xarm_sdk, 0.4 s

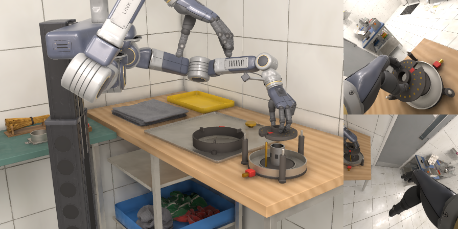R 368 -429 490, 0 0 -100, 100 0 0, 96, tips 15 -12 123, 21 106 124, 4 106 125, -13 107 122, -28 104 102. L 636 -17 157, 0 0 -100, -37 93 0, 41, tips 17 -18 125, 24 -75 126, 6 -74 125, -10 -43 56, -22 -42 51. Base. Camera 342 -1493 647, -5 96 -28, 100 4 -4
right.set_servo_cartesian([368.0, -429.4, 489.8, -179.8, -0.1, 90.0])
right.set_gripper_position(850)
right.move_thumb(15.0, -12.0, 123.1)
right.move_index(21.1, 105.6, 124.2)
right.move_middle(4.0, 106.3, 125.3)
right.move_ring(-12.5, 106.7, 121.6)
right.move_little(-28.1, 104.4, 102.2)
left.set_servo_cartesian([636.2, -17.4, 157.4, 179.9, -0.2, -158.5])
left.set_gripper_position(365)
left.move_thumb(16.6, -18.3, 124.6)
left.move_index(24.3, -75.0, 125.5)
left.move_middle(6.4, -74.1, 125.5)
left.move_ring(-10.3, -43.3, 55.9)
left.move_little(-22.1, -41.9, 50.7)
base.move(0.0, 0.0, 0.0)

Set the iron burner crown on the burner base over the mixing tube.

right.set_servo_cartesian([367.8, -429.8, 489.8, -179.8, -0.1, 90.0])
left.set_servo_cartesian([637.2, -18.6, 135.1, 180.1, 0.2, -159.0])
left.set_gripper_position(231)
left.move_thumb(19.6, -59.2, 109.6)
left.move_index(21.3, -52.7, 119.6)
left.move_middle(5.9, -55.0, 118.4)
left.move_ring(-10.6, -42.8, 55.7)
left.move_little(-21.7, -41.9, 50.6)
base.move(-0.2, 0.0, 0.0)
